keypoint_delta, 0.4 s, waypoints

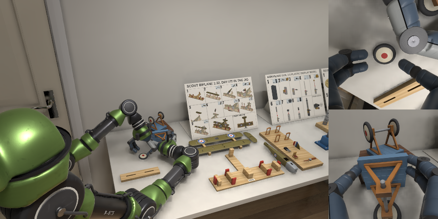R -8 669 970, -28 9 96, 96 0 28, 78, tips 0 -47 145, 12 47 146, -12 47 146. L -91 707 872, 0 100 0, 88 0 -48, 48, tips 0 33 130, 12 -32 131, -12 -32 131. Base. Camera 728, 1 47 88, 100 -2 0

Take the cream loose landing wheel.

R500500500514500504486499496t500526497i500476498m500476498 L501518500503501498495501502t500500500i500500500m500500500 B500500500
